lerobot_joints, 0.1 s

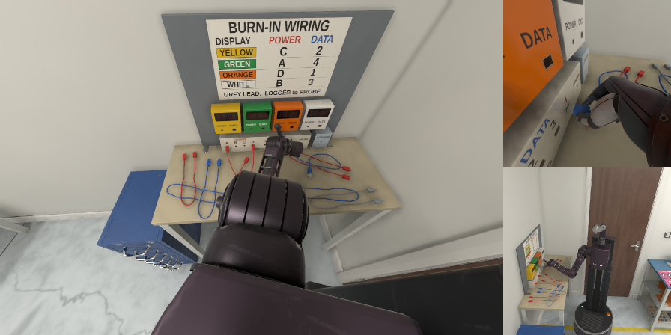R joints 5 15 94 97 -34 -68 89, -4 -656 45, 12 -62 -78, -99 -16 -2, 5, tips 14 26 104, 14 50 105, 5 38 52, -8 36 47, -18 35 43. Torso joints 691. Base. Head -78 52. Camera 65 -77 605, 13 -60 -79, -98 -21 0
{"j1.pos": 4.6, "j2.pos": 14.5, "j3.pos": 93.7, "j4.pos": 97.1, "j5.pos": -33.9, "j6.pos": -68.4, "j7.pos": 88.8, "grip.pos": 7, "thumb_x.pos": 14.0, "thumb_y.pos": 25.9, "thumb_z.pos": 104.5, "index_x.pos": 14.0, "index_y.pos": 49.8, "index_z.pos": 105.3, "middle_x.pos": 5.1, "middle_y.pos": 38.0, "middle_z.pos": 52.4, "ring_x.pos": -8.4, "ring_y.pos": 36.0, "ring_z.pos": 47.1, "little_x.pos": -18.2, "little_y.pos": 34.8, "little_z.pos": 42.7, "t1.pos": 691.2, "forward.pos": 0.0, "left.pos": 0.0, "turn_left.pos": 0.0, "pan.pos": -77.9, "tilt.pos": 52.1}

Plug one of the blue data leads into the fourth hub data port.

{"j1.pos": 5.0, "j2.pos": 15.2, "j3.pos": 93.4, "j4.pos": 95.9, "j5.pos": -34.4, "j6.pos": -68.1, "j7.pos": 89.2, "grip.pos": 0, "thumb_x.pos": 15.3, "thumb_y.pos": 36.2, "thumb_z.pos": 101.5, "index_x.pos": 15.2, "index_y.pos": 40.0, "index_z.pos": 102.0, "middle_x.pos": 5.0, "middle_y.pos": 37.6, "middle_z.pos": 52.7, "ring_x.pos": -8.9, "ring_y.pos": 35.5, "ring_z.pos": 46.7, "little_x.pos": -17.7, "little_y.pos": 34.0, "little_z.pos": 43.5, "t1.pos": 691.2, "forward.pos": 0.1, "left.pos": -0.1, "turn_left.pos": 0.0, "pan.pos": -77.9, "tilt.pos": 52.1}
